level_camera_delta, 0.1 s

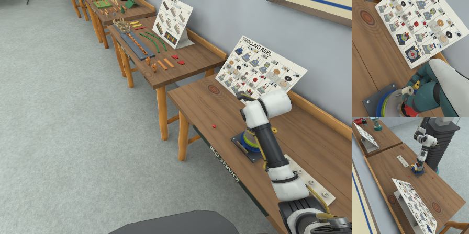R 336 551 461, 0 100 1, 50 -1 87, 4, tips 14 33 124, 16 62 125, 7 44 65, -10 42 58, -21 40 53. Base. Camera 1554, 0 76 65, 100 0 0

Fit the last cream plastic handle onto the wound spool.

R500509499500500500496t500506498i501494498m500500501r500500500l500500500 B500500500
